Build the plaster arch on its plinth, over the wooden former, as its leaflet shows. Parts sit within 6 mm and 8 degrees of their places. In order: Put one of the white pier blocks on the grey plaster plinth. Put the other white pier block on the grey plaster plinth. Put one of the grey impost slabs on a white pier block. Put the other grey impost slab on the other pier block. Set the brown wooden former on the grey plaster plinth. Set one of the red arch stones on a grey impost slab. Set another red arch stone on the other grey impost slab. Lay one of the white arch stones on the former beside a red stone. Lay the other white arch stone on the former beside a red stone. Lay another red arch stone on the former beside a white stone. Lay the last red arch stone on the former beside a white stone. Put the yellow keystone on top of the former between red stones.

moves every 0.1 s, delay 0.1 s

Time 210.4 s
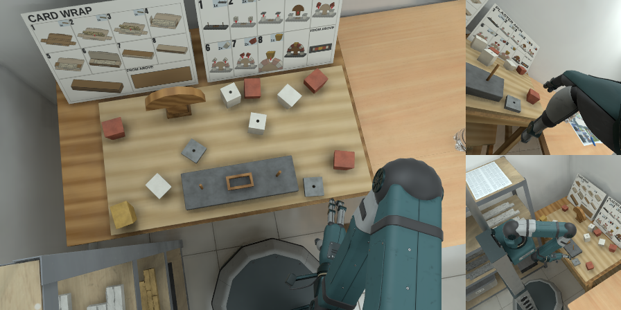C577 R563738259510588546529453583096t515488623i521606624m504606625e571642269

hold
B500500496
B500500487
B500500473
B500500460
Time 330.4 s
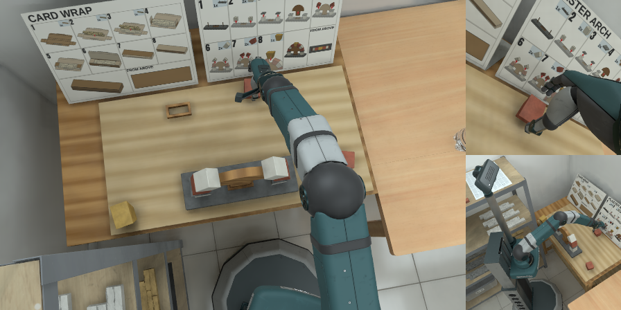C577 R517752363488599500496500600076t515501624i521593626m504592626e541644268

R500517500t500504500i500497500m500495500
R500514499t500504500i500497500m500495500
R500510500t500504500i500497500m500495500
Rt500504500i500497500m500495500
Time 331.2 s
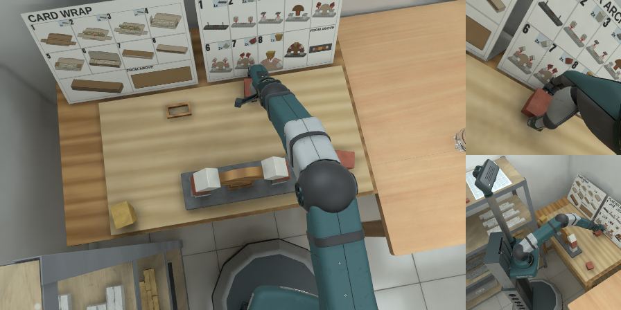C577 R517761363488599500496500600055t515511624i521585626m504579626e541650270

Rt500499500i500496500m500494500
Ri500496500m500500499
Ri500495500
Ri500495500
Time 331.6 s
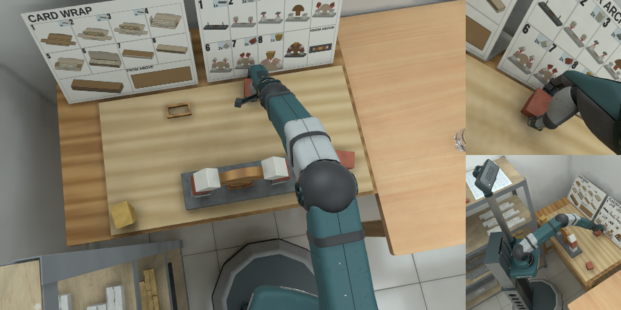C577 R517761363488599500496500600053t515510624i521580626m504577626e541650270

R500500500500499499500i500494500
R499500500501493495500i500499500
R498500499501486490500t500504500i500499499
R498500499502481486500
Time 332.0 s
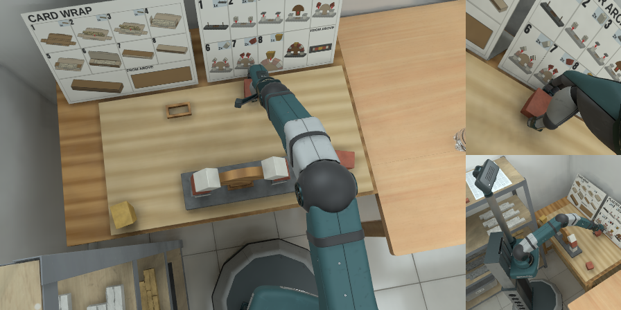C577 R517761363491600500492499600052t515510624i521576626m504577625e540650270

R497500499503478485500i500498500m500499501
R497500498505477484500m500499500
R497501497507478485500i500497500
R497501497508478485500
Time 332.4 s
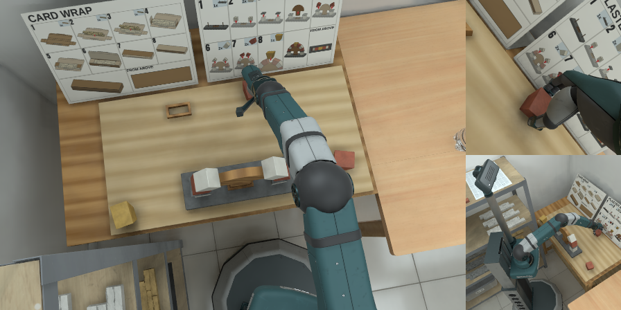C577 R516761363512599505462500592051t515511625i521577626m504578626e539650270

R497501497509479485500
R498501497511479485500
R499501496513480485500
R499502496514482486500
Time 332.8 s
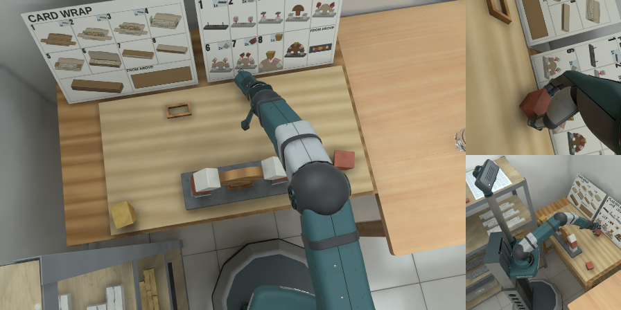C577 R516761362530591529432500573051t515511625i521576625m504577625e537648268

R499502496515483486500
R500502496515486488500
R500502497513490491500
R500501498507495495500
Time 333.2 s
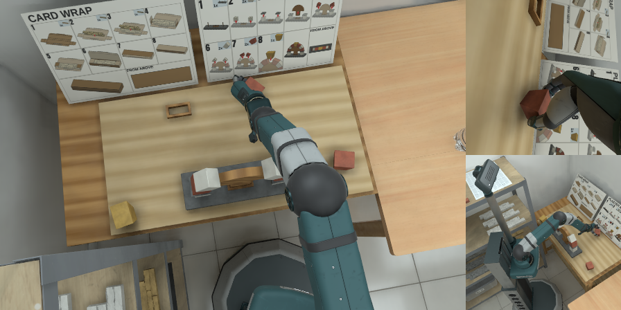C577 R516761362537577552418500557051t515511625i521576625m504578625e536648268

hold
hold
R501500500500500500500
Rt500502500i500499500
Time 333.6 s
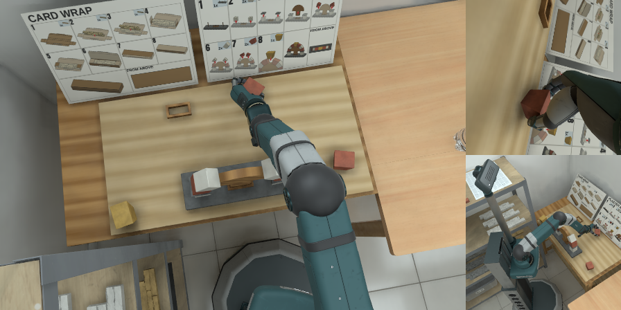C577 R516761361537572559415500553051t515511625i521576625m504578625e535649268

Rt500501500i500499500m500499500
Rt500499500i500501500m500501500
Rt500497500i500503500m500504500
Rt500494500i500506500m500506500
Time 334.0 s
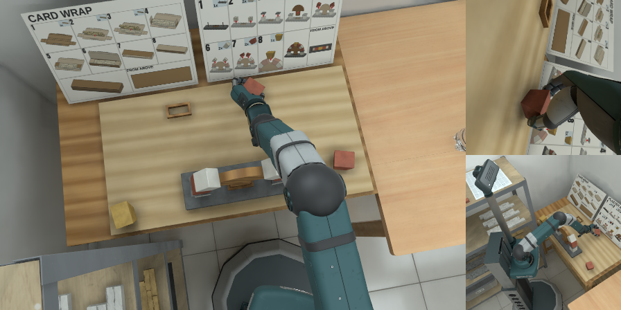C577 R516762361537572559415500553051t515511625i521576625m504578625e536649268

Rt500488500i500515500m500513500
Rt500493500
Rm500507500
hold
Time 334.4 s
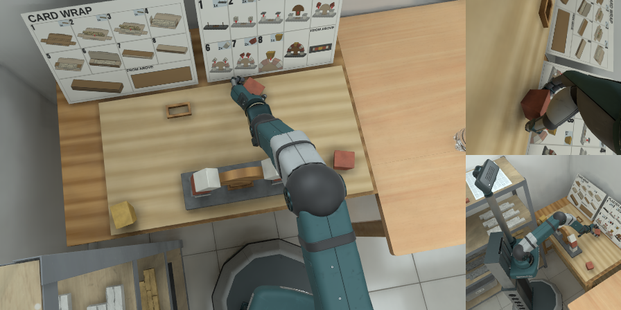C577 R516761361537572559415500553073t515501625i521589626m504590625e536649268

hold
R500486500500501501500t500502500i500498500m500499500
R501472501499503504500t501511501i500493501m500496500
R502470501496510513500t500504500i500497500m500498500
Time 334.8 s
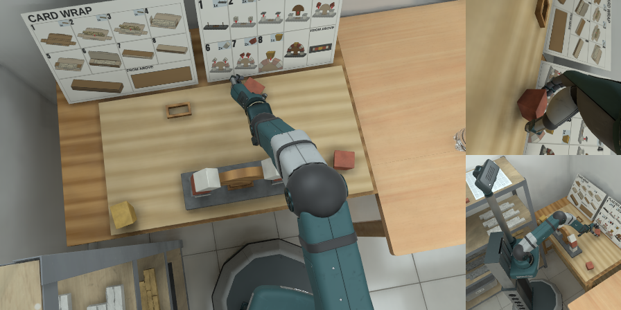C577 R516758361537572558416499554073t515502625i521591625m504591625e536647268

R502476502493518522500t500513500i500492500m500495500
R503480503491522527500t500496499i500503499m500501500
R503482502492523528500
R504483502492524529500
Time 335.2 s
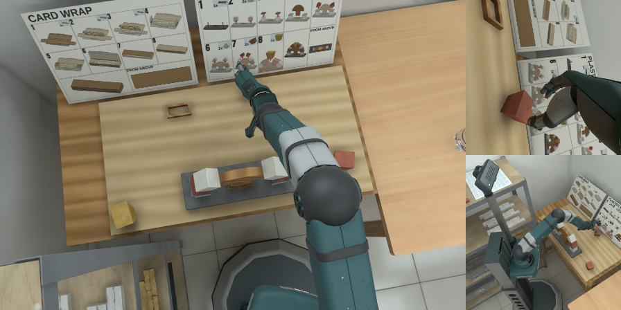C577 R516748362524588542437482575062t515510625i521586625m504588625e538639265

R504485502492524528500t500496500i500502500
R504486502493523528500
R504487501493524528500
R505490501493524528500
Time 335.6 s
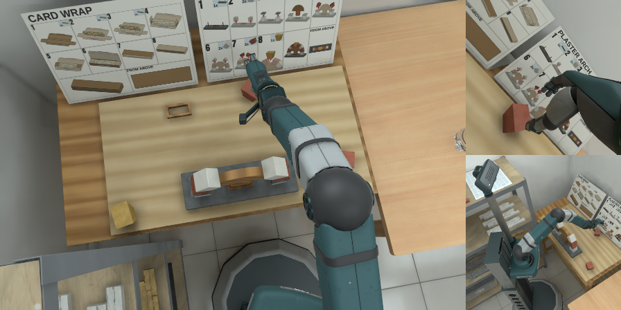C577 R517742362497596527477473593071t515504624i521590625m504590625e541634264

R506496501493524528500
R505506500493524528500
R504513500493524527500
R504517500494522526500
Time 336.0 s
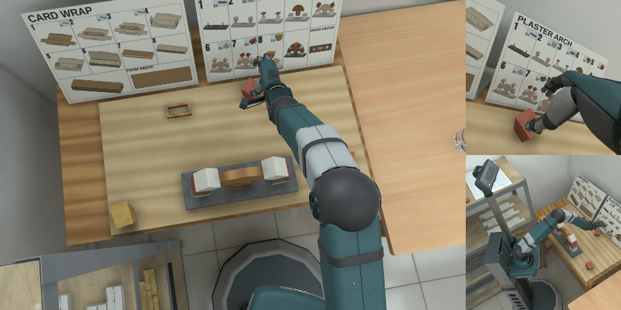C577 R517743362463590524526485595071t515504625i521590625m504590625e543635264

R503517500495520523500
R502517499497514516500
R502515500499508509500
R502510500
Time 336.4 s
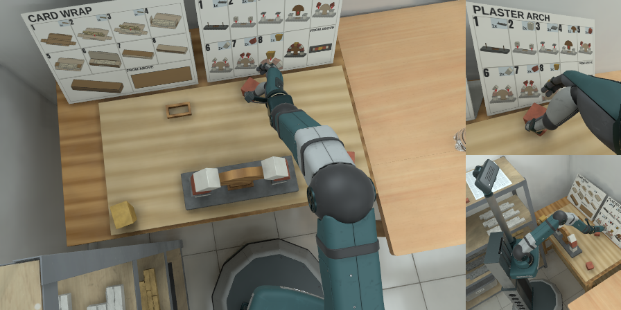C577 R518750362448580529548499588071t515504625i521590625m504590625e543640267

R501503500
hold
hold
R500509499t500504500i500494500m500495500
R500518499
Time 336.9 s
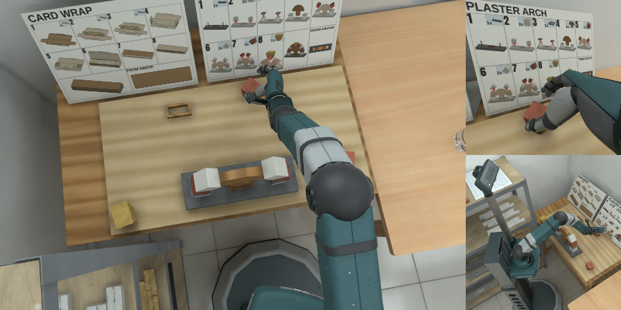C577 R518751362447580530548499588071t515504625i521590625m504590625e543642267

R500522500499500500500t500504500m500495500
R501521501t500504500i500495500m500495500
R501516500t500504500i500495500m500495500
R501511500t500504500i500495500m500495500
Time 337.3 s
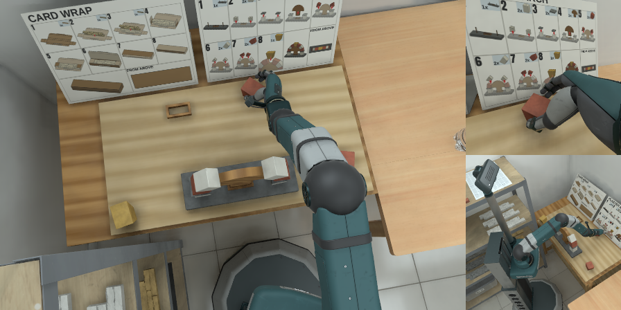C577 R518759362447580529548500588061t515508625i521584625m504584625e543647269

R500506499t500504500i500495500m500495500
Rt500504500i500495500m500495500
Rt500504500i500495500m500495500
Rt500504500i500501500m500495500
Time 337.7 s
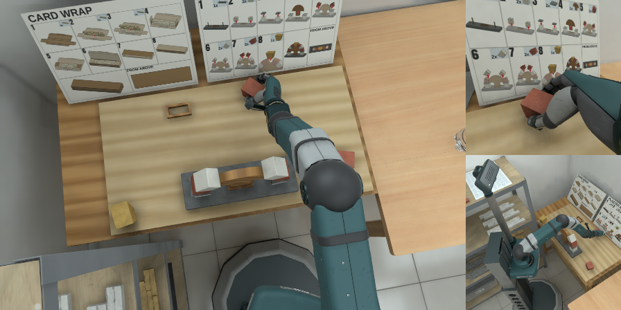C577 R518762362447580529548500588050t515512625i521578625m504578625e543650270

Rt500499500m500495500
Rt500504500i500497500m500499500
Rt500512499i500491499m500497499
Rt501521497i499486498m500495498
R500497500t501522496i499487498m500493498
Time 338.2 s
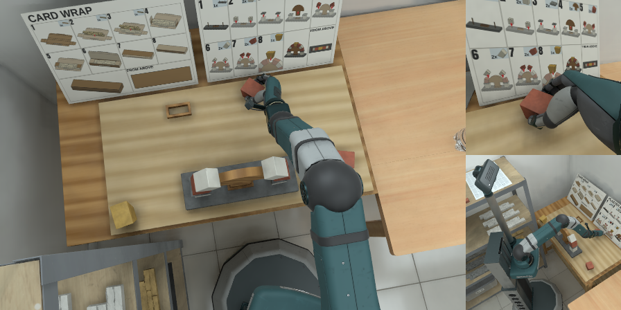C577 R518762362447580529548500588046t515514625i521575625m504575626e543650270

R500485497502499499500t501523495i499485497m500491497
R498470492503497498500
R495458479505495496500t502522496
R492453467507493495500
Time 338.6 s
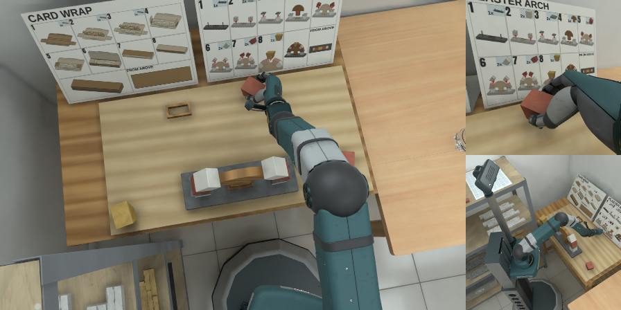C577 R517753359448580530546496589045t515515624i521575625m504574625e543644268

R489454459508491494500
R488458456508490493500
R487460454506489491500
R486461453503489490500
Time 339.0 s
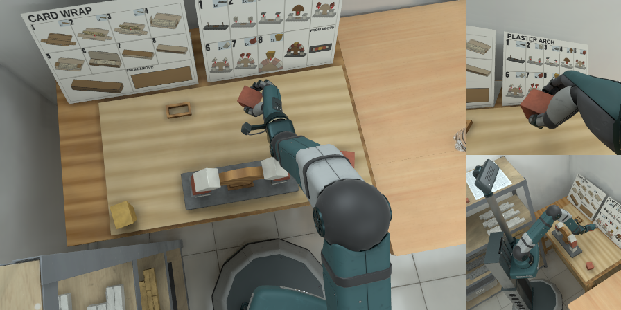C577 R514735342452581533533481592045t515515624i521575625m504574625e542624258

R485463451500488490500
R484466450497487489500
R484470450493487488500
R484472450490486487500
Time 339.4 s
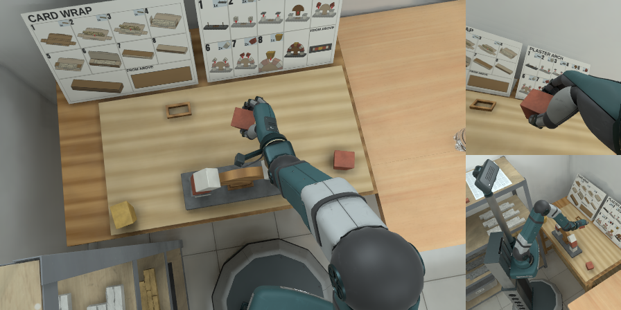C577 R509718319462590523511480597045t515515624i521575625m504574625e542603236

R483476449488485487500
R483481448488485488500
R481488450488485489500
R480495455490486491500
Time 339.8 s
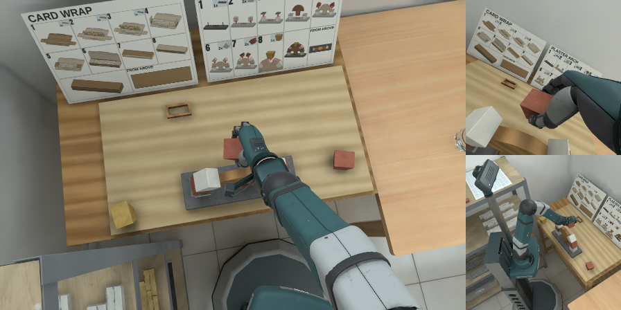C577 R503711297476597502488495599045t515515624i521575625m504574625e544593218

R482506469493489494500
R485513483495493496500
R490512493
hold
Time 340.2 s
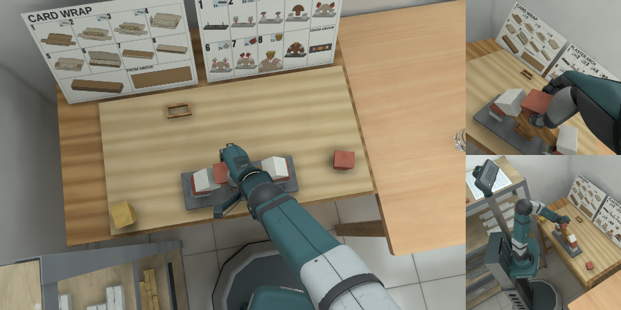C577 R498714288483598493477503597045t515515624i521575625m504574625e543592216

hold
hold
R497503499500500501500
R494507499
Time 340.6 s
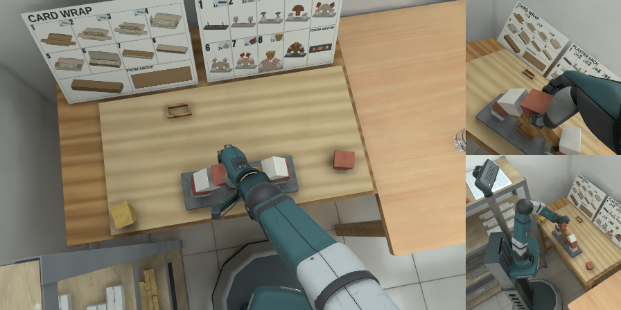C577 R497715288483598492477504597045t515515624i521575625m504574625e542593217

R494508498501499501500
R495506499
R497504499
R498502499
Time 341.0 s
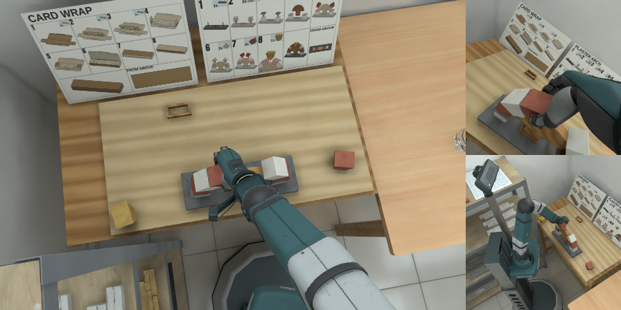C577 R495718287482598493476503597045t515515624i521575625m504574625e540594219

R499501500500500500500
R500500500
hold
hold
R500500500t501517497i500489498m500494499
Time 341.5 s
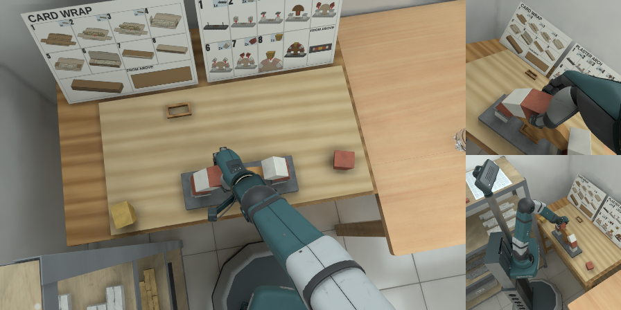C577 R495718287482598493476503597045t515515624i521575625m504574625e540594220

Rt500506500i500496500m500498500
Rt500499500i500501500m500501500
Rt500497500i500503500m500503500
Rt500495500i500505500m500505500
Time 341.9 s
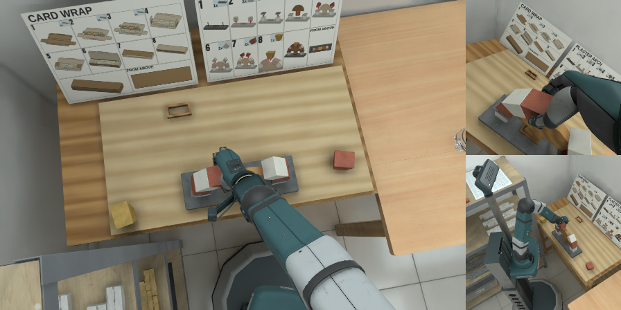C577 R495718287482598493476503597048t515513625i521576626m504575626e540594220

Rt500492500i500510500m500511500
Rt500495500i500508500m500508500
Rt500498500
Ri500501500
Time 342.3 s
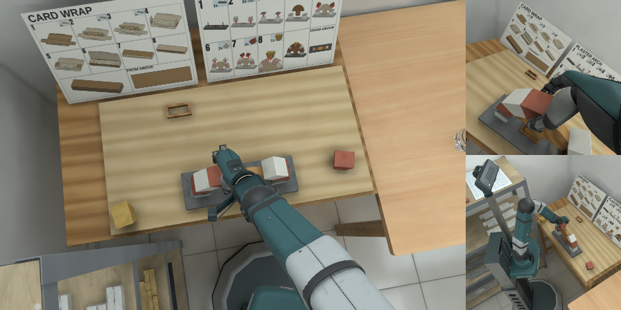C577 R495718287482598493476503597063t515507625i521585626m504585626e540594220

Rt500501500
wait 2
R510488502500502499500t501498500i500502500m500503500
R523477504500504499500
R541477507501506498500
R556485511502508496500t500499500
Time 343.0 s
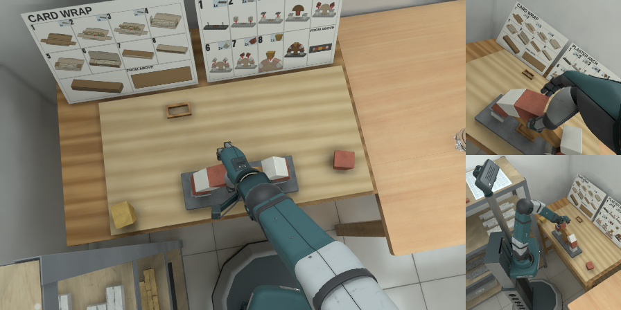C577 R499714288482598493478503598065t515507625i521587626m504587626e543592216

R563492514502509495500
R565498514502509494500
R566506514502508493500
R566514514501507492500
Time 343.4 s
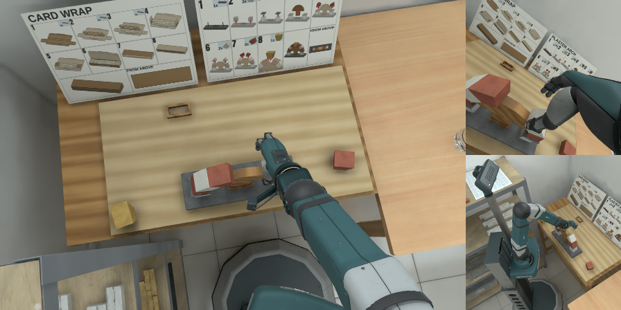C577 R526710294488599499492500600067t515506625i521587626m504588626e552590212

R564523513501506492500
R561530513501505492500
R559536512501504492500
R556540511500504492500
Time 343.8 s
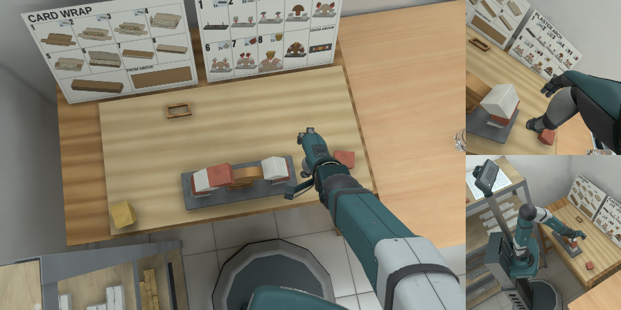C577 R548718299497600500500500600067t515506625i521587626m504588626e555593220

R554543510500503493500
R552545510500503493500
R549544510500503494500
R545541508500503495500
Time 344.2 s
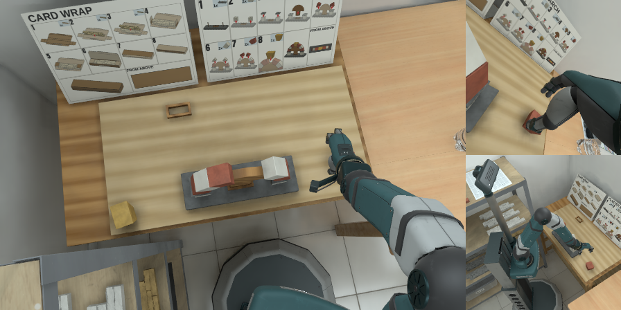C577 R572738304508600500505500600067t515506625i521587626m504588626e566606242

R533535505500502496500
R521527503
R510515501501501499500
hold
